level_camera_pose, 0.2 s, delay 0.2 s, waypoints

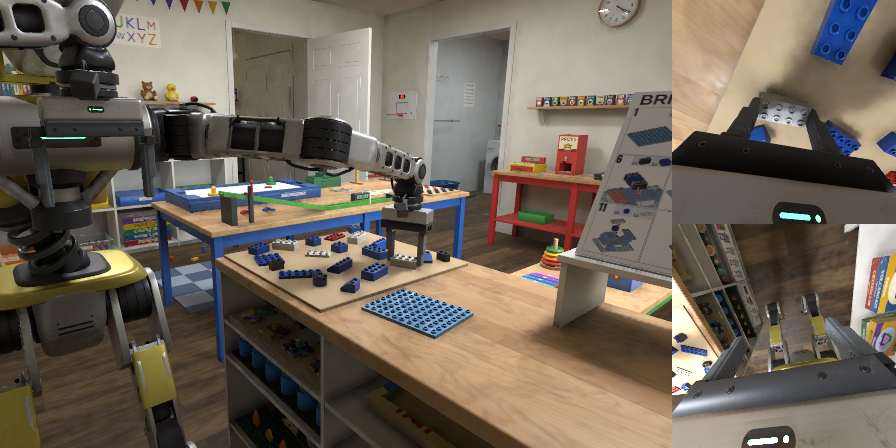R -312 95 579, 0 100 0, -78 0 -63, 110. L 167 317 995, 0 100 0, -86 0 50, 62. Base. Camera 1144, 0 23 97, 100 -1 0
R422524395500600500422500437110 L542579499500600500414500550062 B500500500

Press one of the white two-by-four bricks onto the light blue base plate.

L542575499500600500413500550053 B501500500
